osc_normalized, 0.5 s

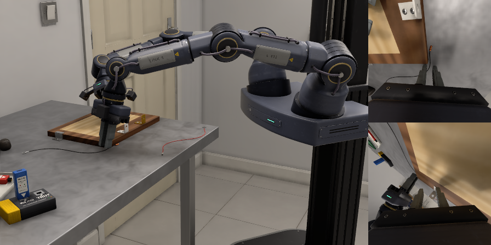R 666 -106 905, 8 81 -59, -55 -45 -70, 31. L 722 20 874, 25 7 -97, -51 86 -7, 14. Camera 1016 1336 1372, -36 -88 -31, -92 38 -1

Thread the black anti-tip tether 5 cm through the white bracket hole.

[0.000, 0.000, 0.000, 0.000, 0.000, 0.000, 0.43, -0.004, 0.004, -0.052, 0.000, 0.000, 0.000, 1.00]
